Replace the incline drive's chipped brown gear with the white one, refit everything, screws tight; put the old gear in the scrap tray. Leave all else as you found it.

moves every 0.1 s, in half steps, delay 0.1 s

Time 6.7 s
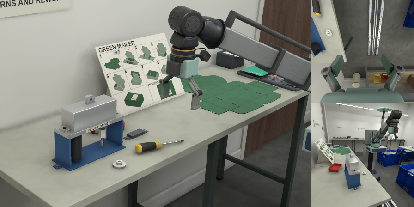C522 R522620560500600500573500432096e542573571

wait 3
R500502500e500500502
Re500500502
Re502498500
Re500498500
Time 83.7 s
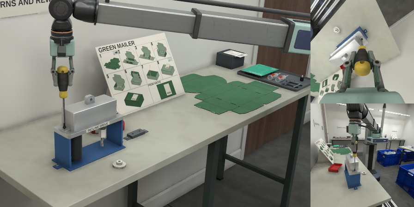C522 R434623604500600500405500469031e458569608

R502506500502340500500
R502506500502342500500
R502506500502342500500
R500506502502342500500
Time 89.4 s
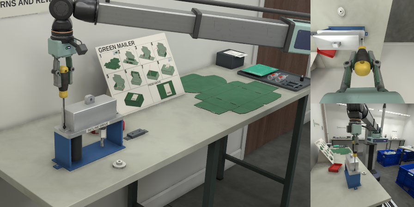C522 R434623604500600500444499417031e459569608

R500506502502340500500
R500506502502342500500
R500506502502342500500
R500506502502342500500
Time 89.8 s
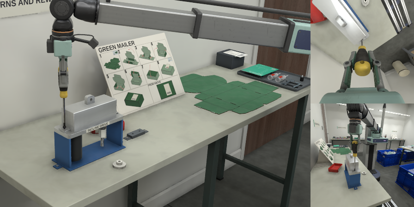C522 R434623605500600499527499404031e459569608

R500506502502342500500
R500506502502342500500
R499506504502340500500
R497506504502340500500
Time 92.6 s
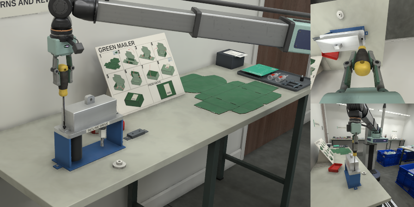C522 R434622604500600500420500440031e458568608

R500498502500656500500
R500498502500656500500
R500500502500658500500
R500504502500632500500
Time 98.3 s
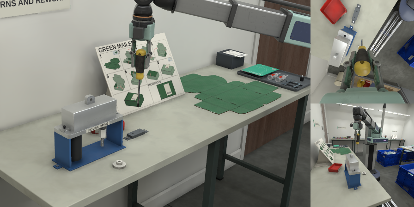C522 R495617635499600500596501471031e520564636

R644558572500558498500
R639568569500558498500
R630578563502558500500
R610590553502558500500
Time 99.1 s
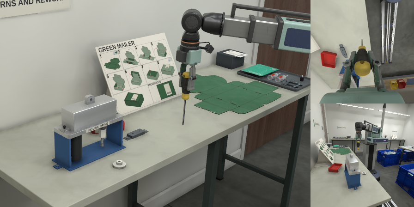C522 R534642655500600500560500420031e559586652

R507570504500512500500
R502554500
R500540500
R493524496
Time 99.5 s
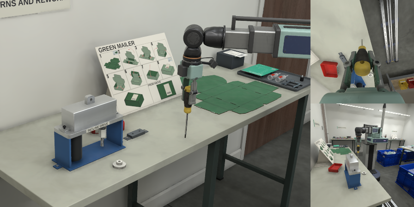C522 R536654656500600500551500414031e561597653

R484512491
R469504481
R453508472
R436516463
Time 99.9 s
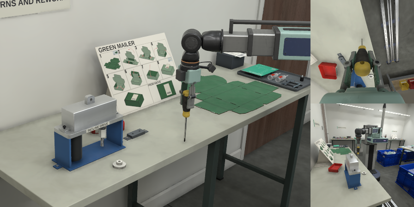C522 R534657654500600500551500414031e559599652

R426524454
R414540450
R409554447
R409570447
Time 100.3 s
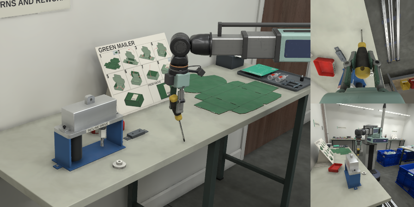C522 R523660648501600500551500414031e548602647

R414582450
R426592454
R438598463
R453596472
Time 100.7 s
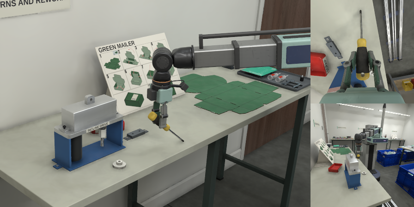C522 R509673640501600500551500414031e534613640

R467588481
R478576487
R487564491
R493542494
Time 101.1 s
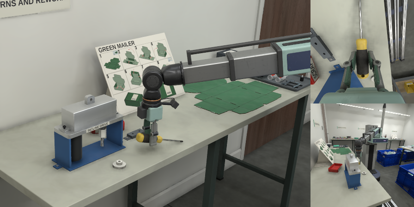C522 R503687636500600500551500414031e527626636

hold
hold
hold
hold
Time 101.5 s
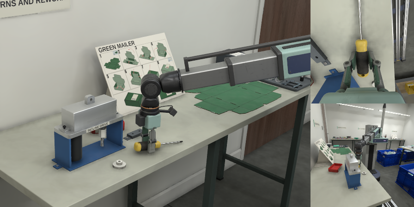C522 R502693635500600500551500414031e526630636

R500500500500500500510
R500500500500500500505
hold
hold
R500500500500500500509
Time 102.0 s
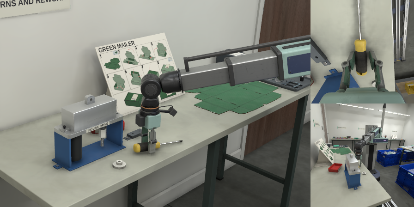C522 R502693635500600500551500414036e526630636

hold
hold
hold
R500492500
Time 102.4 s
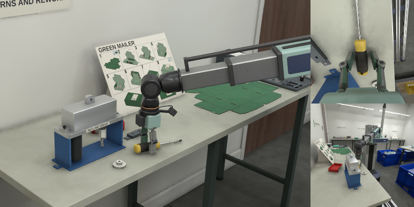C522 R502693635500600500551500414047e526630636

R500476500
R500450502
R498422502500498500500
R487394505500494500478
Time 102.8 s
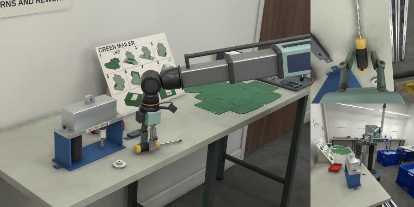C522 R502688635500600500551500414047e526627636

R468368508500488500500
R442358515500482500500
R416360524500478500500
R396376530500474500500
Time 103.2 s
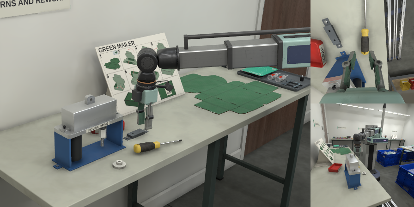C522 R496668637500600500557500418026e523611637

R385396534500474500500
R388430530500474500500
R398468528500476500500
R424506521500480500500
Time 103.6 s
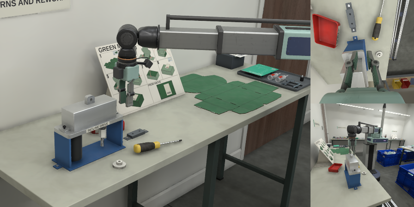C522 R479652642500600500568500427025e506596641

R452536515
R478548506
R493546503
R498534500
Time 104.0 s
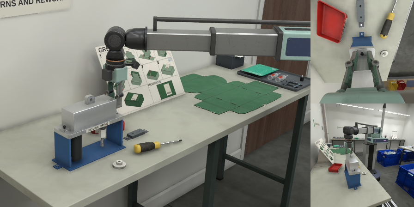C522 R471656644500600500573500432025e496598644

R500520500
R500510500500500500475
hold
hold
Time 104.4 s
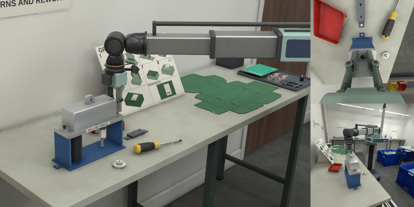C522 R471660644500600500573500432025e496602644

hold
hold
hold
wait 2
R500486500
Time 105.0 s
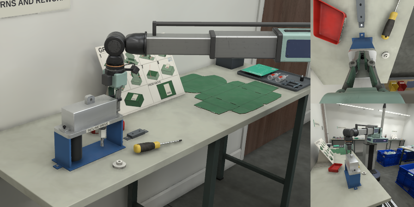C522 R471660644500600500573500432009e496602644

R500470500
R503448505
R510440510
R525462528
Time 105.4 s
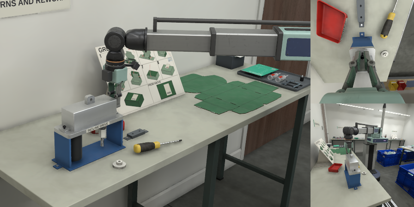C522 R471655644500600500573500432009e496599644

R540496543
R554544558
R560580565
R560600565
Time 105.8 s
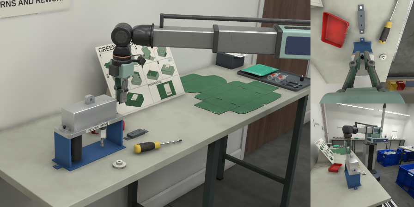C522 R477655651500600500573500432009e501596649

R554604558
R544596546
R534588535
R522576523
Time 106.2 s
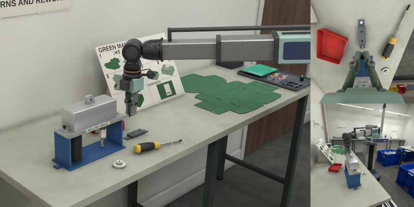C522 R486671660500600500573500432009e510610657

R513564515
R507550507
R504536503
R502522500
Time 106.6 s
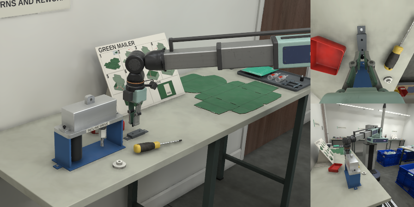C522 R488681663500600500573500432009e512620660

hold
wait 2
R500500500
R500504500
R500510500
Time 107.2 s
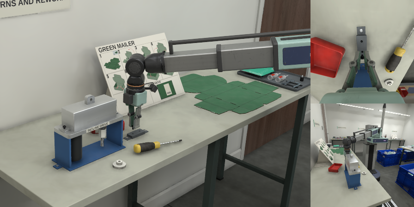C522 R488684663500600500573500432009e513623660

R500514500
R500516500
R500514500
R500514500
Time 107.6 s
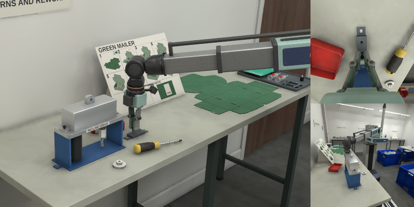C522 R488686663500600500573500432009e512624660

R500516500
R500516500
R500516500
R500514500
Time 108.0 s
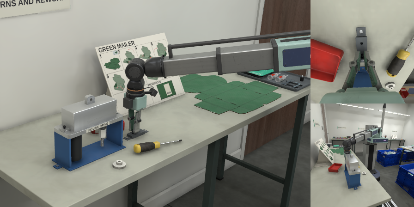C522 R488688663500600500573500432009e512626660

R500510500
hold
hold
hold
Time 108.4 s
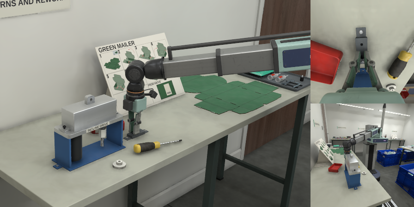C522 R488690663500600500573500432009e512628660

R500500500500500500513
hold
hold
hold
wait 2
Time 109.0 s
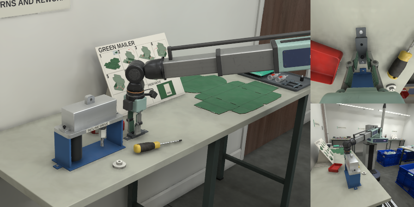C522 R488690663500600500573500432023e512628660

R500496500
R500482500
R500460500500500500503
R500434500
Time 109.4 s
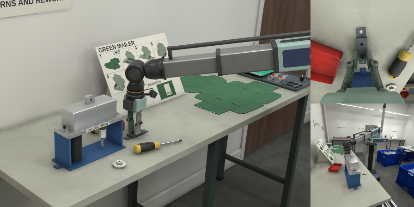C522 R488689663500600500573500432023e512627660

R498408500
R496380497
R490360490500506500500
R473354470500524500500
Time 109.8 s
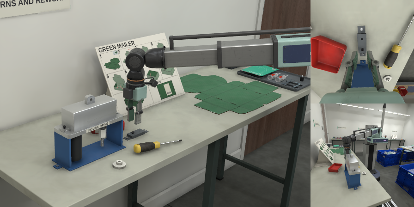C522 R488676663500600500573500432025e512616660

R455360450500550500500
R433376429500584500500
R418392414500612500500
R408408402500630500500
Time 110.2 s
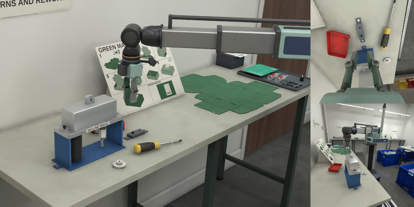C522 R482653656500600500556500417025e507596654

R401420394500638500500
R400426390500642500500
R398430389500642500500
R398430389500642502500
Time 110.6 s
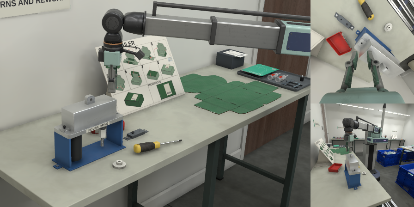C522 R467639640500600501486501401025e492584640

R398432389500642502500
R396434387500642502500
R398444389498642500500
R402468392498642500500
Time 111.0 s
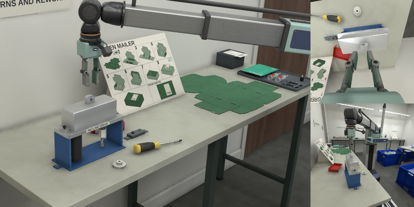C522 R450628622500600501420500440025e475573624

R411502404500642500500
R433548427500642500500
R455588452500636502500
R477614475500618502500
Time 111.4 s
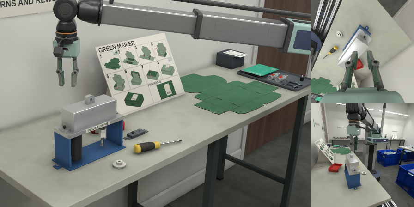C522 R436626606501600500401501514025e460572610

R492620490500592502500
R498614498500556500500
R500604500
R500588500
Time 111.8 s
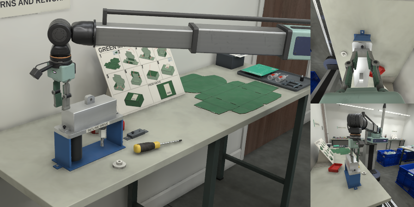C522 R433644603500600500424500565025e457588607

R500570500
R500552500
R500536500
R500522500
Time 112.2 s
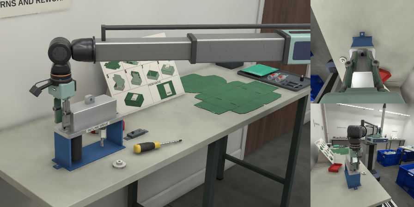C522 R433657603501600500427500568026e457600607

R500514500500500502475
hold
hold
hold
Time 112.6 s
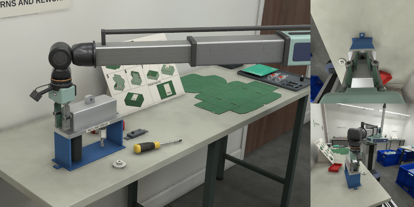C522 R433660603500600500427500568018e457602607

hold
hold
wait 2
R500484500
R500466500
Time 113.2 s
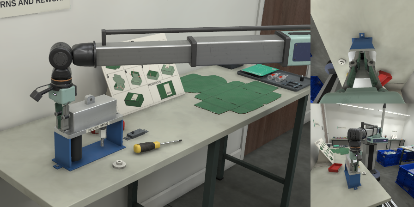C522 R433660603500600500427500568009e458602607

R500438500
R502414502
R503386505
R510368510
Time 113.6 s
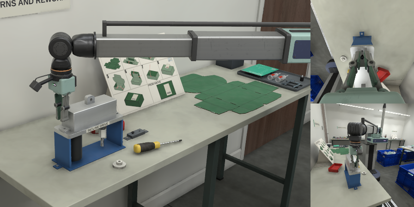C522 R433650603500600500427500568009e458595607

R529376530
R552398555500500498500
R580442588
R598482608
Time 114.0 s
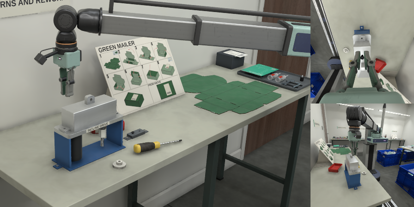C522 R438631609500600500427500568009e461578611

R611516618
R614534623
R616544624
R616546624
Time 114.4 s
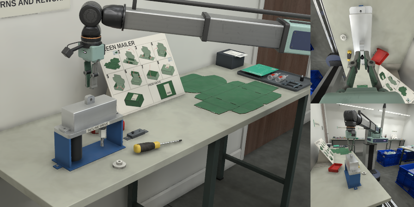C522 R455633628500600500427500568009e478577627

R614548623
R614550621
R613556619
R609566616
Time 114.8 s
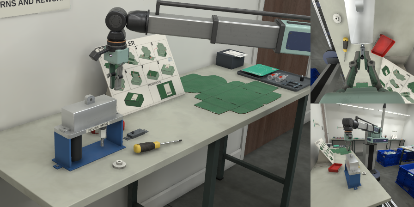C522 R474641648500600500427500568009e496584645

R595586603
R580606586
R555620560
R535624538
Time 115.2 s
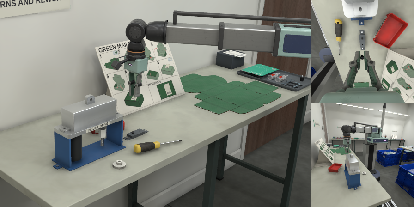C522 R489655664500600500427500568009e512595660

R517618518
R507606507
R502590502
R500574500
